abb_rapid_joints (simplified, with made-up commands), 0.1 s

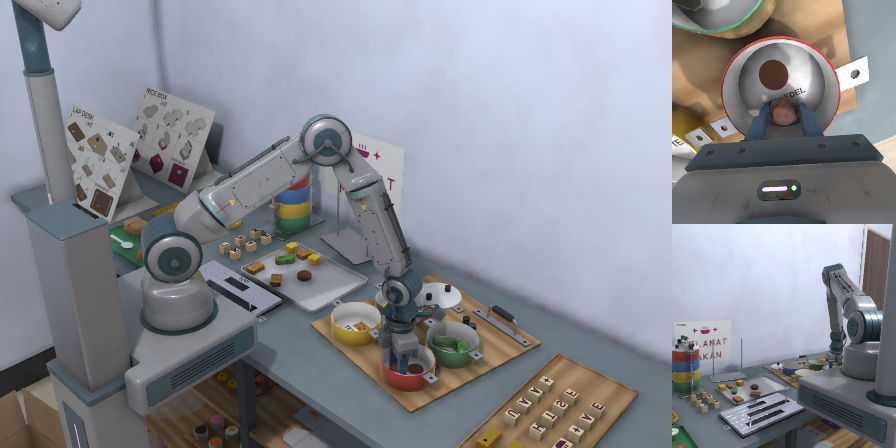R joints 30 52 -19 109 38 25 -47, 398 -336 31, 0 0 -100, -51 -86 0, 41. Torso joints 606. Base. Camera -634 -1107 1091, 64 60 -47, 69 -73 1
MoveAbsJ [29.8,52.5,-19.0,109.0,38.4,24.9,-46.6], v10, fine, tool0;
g_MoveTo 41.1;
Set_torso [606.2];
Set_base [0.0,0.0,0.0];

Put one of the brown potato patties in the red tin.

g_MoveTo 46.1;
